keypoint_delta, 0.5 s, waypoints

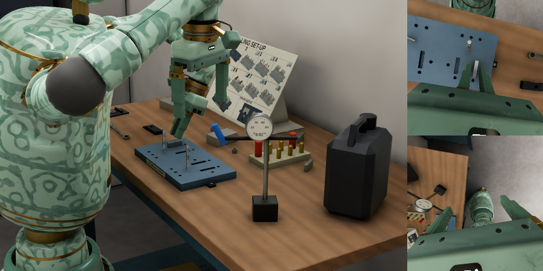R -7 382 1182, -1 100 0, -63 0 -78, 110. L -78 654 1756, -39 90 -21, -46 0 89, 19. Base. Camera 716, 0 35 94, 100 1 0

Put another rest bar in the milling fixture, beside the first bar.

R501500500 L585464445508500562466500554 B500500500
